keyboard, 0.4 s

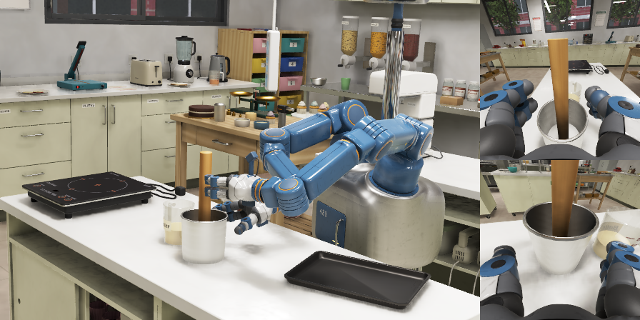R -5 558 1786, -86 31 -39, -41 0 91, 115, tips 0 -72 116, 15 70 117, -15 70 117. L -26 433 1713, -75 4 66, 66 0 75, 66, tips 0 45 116, 15 -43 117, -15 -43 117. Camera 650, 1 21 98, 100 -4 0

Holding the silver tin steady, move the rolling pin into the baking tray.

R> a9 f4 s3 L> a9 f1 w8 x13 thumb 0 -5 0 index 0 6 0 middle 0 6 0
